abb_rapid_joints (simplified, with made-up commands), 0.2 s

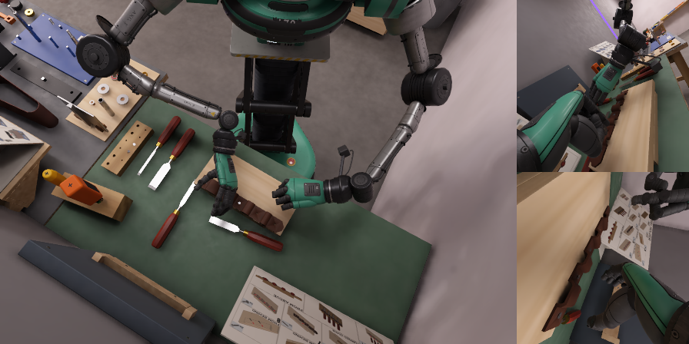R joints 52 50 -94 119 -20 -77 31, 462 -174 907, 59 -63 -50, 73 69 0, 77, tips 15 1 125, 21 92 126, 4 93 126, -13 93 122, -28 94 108. L joints 34 38 -47 91 110 -53 -73, 441 18 925, 3 -50 -86, -6 86 -50, 0, tips 21 -44 81, 18 -48 125, 6 -44 74, -10 -40 66, -22 -39 60. Torso joints 342. Base. Camera 663 -55 1732, -33 2 -94, -5 100 4
T_ROB_R: MoveAbsJ [52.0,49.9,-94.1,119.4,-19.7,-76.5,30.8], v10, fine, tool0;
T_ROB_R: g_MoveTo 76.6;
T_ROB_R: Set_thumb [14.6,0.7,124.8];
T_ROB_R: Set_index [20.8,92.1,125.6];
T_ROB_R: Set_middle [4.3,92.6,125.7];
T_ROB_R: Set_ring [-12.6,93.1,121.7];
T_ROB_R: Set_little [-27.9,93.7,107.6];
T_ROB_L: MoveAbsJ [33.9,37.8,-47.5,90.8,109.9,-53.2,-73.3], v10, fine, tool0;
T_ROB_L: g_MoveTo 0.0;
T_ROB_L: Set_thumb [21.0,-44.0,80.5];
T_ROB_L: Set_index [17.6,-47.6,124.5];
T_ROB_L: Set_middle [5.9,-43.8,74.3];
T_ROB_L: Set_ring [-9.7,-40.3,66.1];
T_ROB_L: Set_little [-22.3,-38.8,59.6];
Set_torso [342.1];
Set_base [0.0,0.0,0.0];

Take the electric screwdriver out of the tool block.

T_ROB_R: MoveAbsJ [55.6,57.2,-88.8,129.3,-9.4,-76.0,26.4], v300, fine, tool0;
T_ROB_R: g_MoveTo 73.7;
T_ROB_R: Set_thumb [14.6,0.7,123.8];
T_ROB_R: Set_index [20.8,91.1,125.6];
T_ROB_R: Set_middle [4.3,91.6,125.7];
T_ROB_R: Set_ring [-12.6,92.1,121.7];
T_ROB_R: Set_little [-28.0,93.3,107.4];
T_ROB_L: MoveAbsJ [33.9,37.8,-47.5,90.8,109.8,-53.2,-73.3], v10, fine, tool0;
T_ROB_L: Set_thumb [21.1,-44.1,80.6];
T_ROB_L: Set_index [16.8,-47.9,124.3];
T_ROB_L: Set_ring [-9.5,-40.0,66.3];
T_ROB_L: Set_little [-22.2,-39.0,60.0];
